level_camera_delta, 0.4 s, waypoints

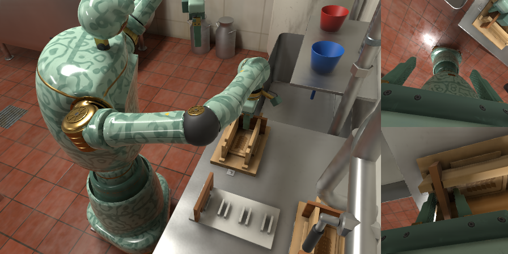R 158 702 696, 1 100 0, -40 0 -92, 36. L -2 459 873, 0 100 0, -2 0 -100, 110. Base. Camera 758, -4 72 70, 100 6 0

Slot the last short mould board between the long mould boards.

R499493500500500500500 L499500500500500500500 B500500500
